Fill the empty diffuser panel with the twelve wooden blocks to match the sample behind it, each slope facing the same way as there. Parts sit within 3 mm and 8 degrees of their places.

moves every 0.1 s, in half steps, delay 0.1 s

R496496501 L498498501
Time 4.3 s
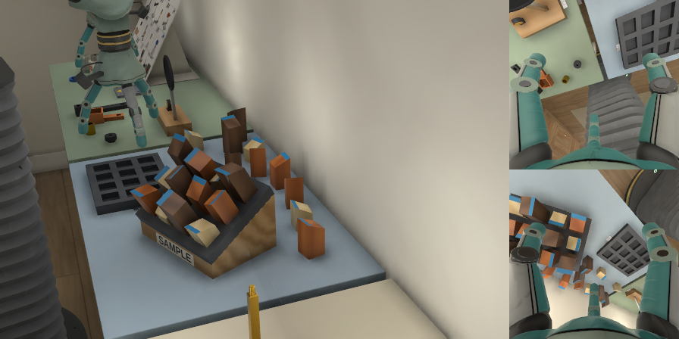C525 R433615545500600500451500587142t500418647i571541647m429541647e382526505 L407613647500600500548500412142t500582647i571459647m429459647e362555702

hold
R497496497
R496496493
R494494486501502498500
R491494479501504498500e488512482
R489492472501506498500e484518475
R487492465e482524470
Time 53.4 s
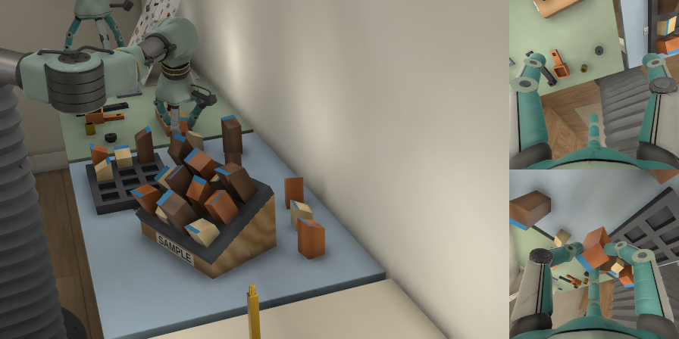C525 R446641606489593534414508450037t500472646i521513645m476514646e417587525 L395612669500600500548500412142t500582647i571459647m429459647e348554722

R428524498505458505500
R461532499
R483534501
R493528502
R496516501
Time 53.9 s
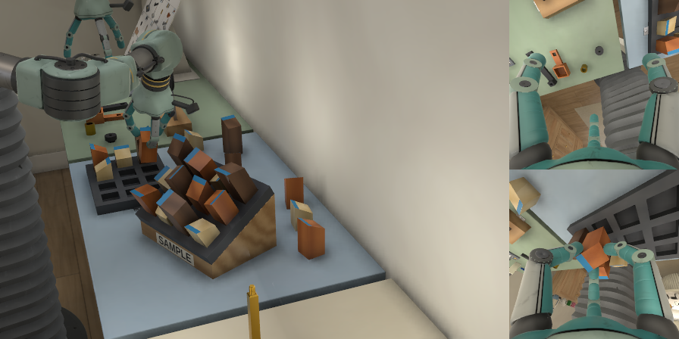C525 R432646605476592532432507427037t500472646i521513645m476513646e416590523 L395612669500600500548500412142t500582647i571459647m429459647e348554722

Ri498498499
hold
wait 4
R500498500
hold
hold
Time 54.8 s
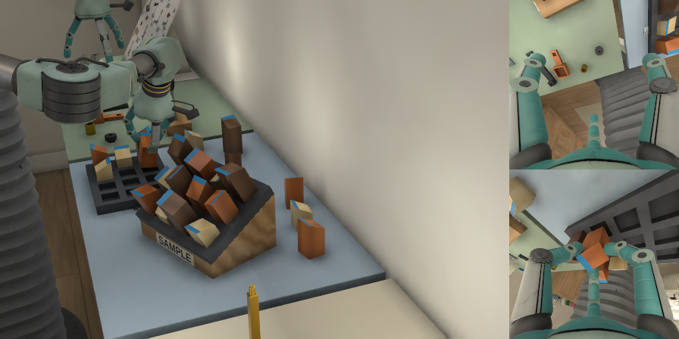C525 R432648605476592532432507427037t500472646i522513645m476513646e416591523 L395612669500600500548500412142t500582647i571459647m429459647e348554722

hold
R499498502496500499500
R499502502494498498500
R501508502
R499516502496498499500
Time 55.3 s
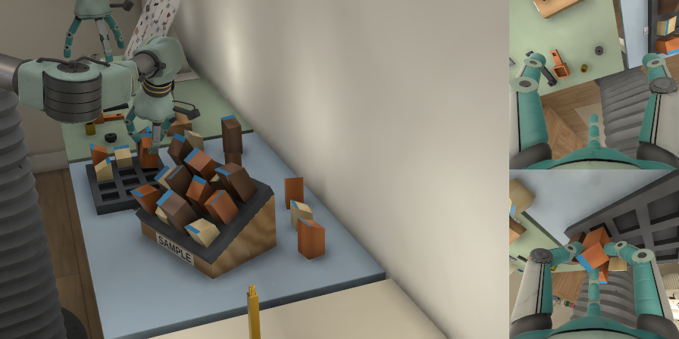C525 R432649605476592530432506427037t500472646i522513645m476513646e416591524 L395612669500600500548500412142t500582647i571459647m429459647e348554722

R504514499
R505510495499500498500
R502504499496500493500
R493504502494500486500
R481510509486500475500
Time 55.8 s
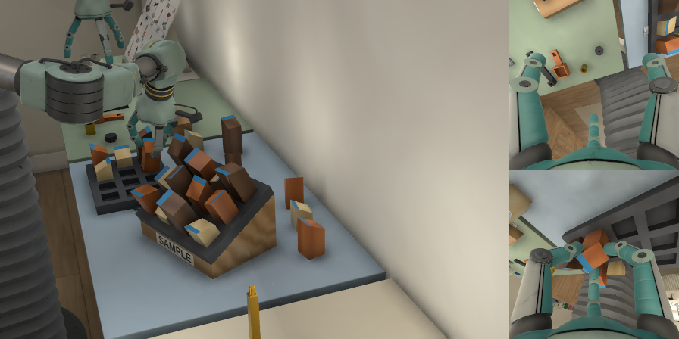C525 R433652604478594528433506426037t500472646i521512645m476513646e417591524 L395612669500600500548500412142t500582647i571459647m429459647e348554722

R473518513482500468500t500504499i499499500m504495498
R475516514485500471500t500501500m502498500
Rt500499500i501501500m499500500
Rt500498500i502501500m498501500
R496500501t500497500i503502500m497502500
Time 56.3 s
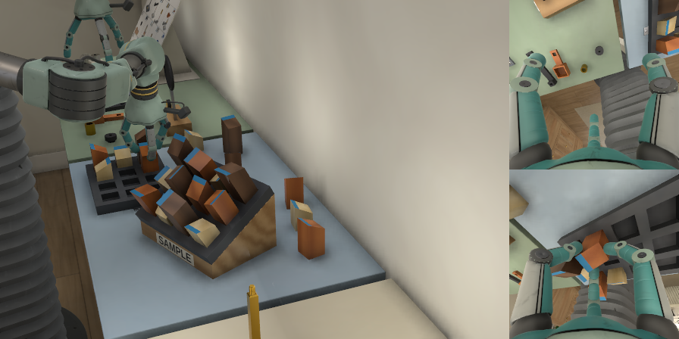C525 R430654606492598521434510426039t500471647i522512645m475514647e417591526 L395612669500600500548500412142t500582647i571459647m429459647e348554722

Rt500496500i504502500m497502500
Rt500498500i503502500
Rt500498500i503502501
Ri503502501
hold
Ri502501500
hold
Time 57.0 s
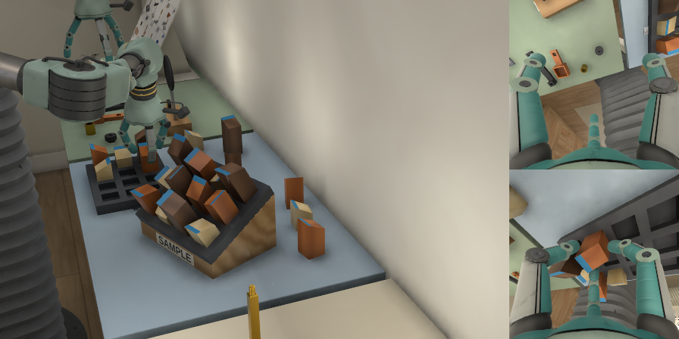C525 R430655606493598520434511426049t500467647i528516646m472516647e417591526 L395612669500600500548500412142t500582647i571459647m429459647e348554722

hold
R498474499
R499450502
R505416512498498499500
R511400526496498499500
R533412561490494497500
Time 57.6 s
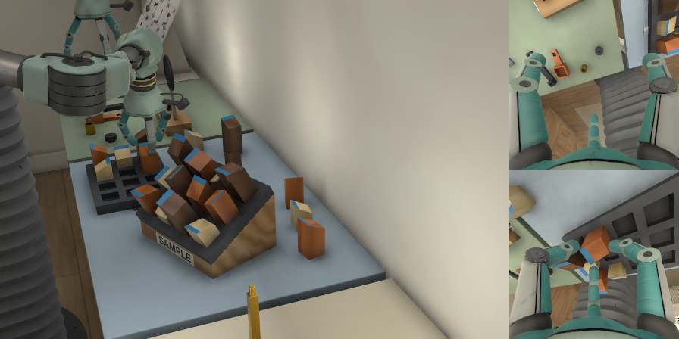C525 R431646607493598520434511425050t500467647i529516646m472516647e419587527 L395612669500600500548500412142t500582647i571459647m429459647e348554722

R552444596485492496500
R568486625481490493500
R579516641477490492500
R580538643478490490500
R576550636478490490500
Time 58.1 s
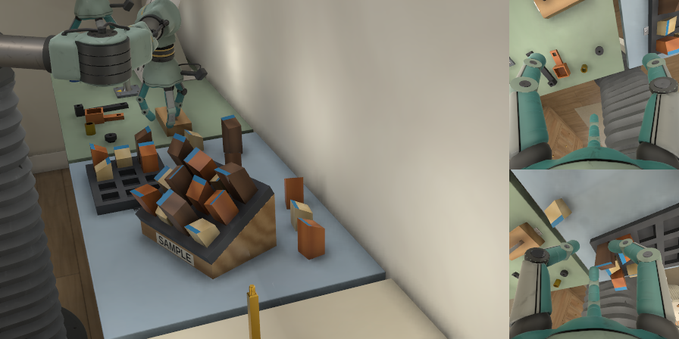C525 R443642628495600509439504421050t500467647i529516646m472516647e427582555 L395613669500600500548500412142t500582647i571459647m429459647e348554722

R563548616482490491500
R548540588488492492500
R530532554
R515528527497498495500
R504520509
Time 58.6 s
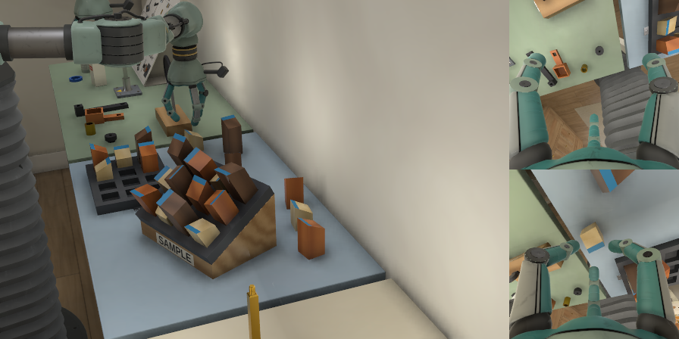C525 R452650644499600500443499418050t500467647i529516646m472516647e426584579 L395612669500600500548500412142t500582647i571459647m429459647e348554722

R499512502
hold
hold
hold
hold
R499518498
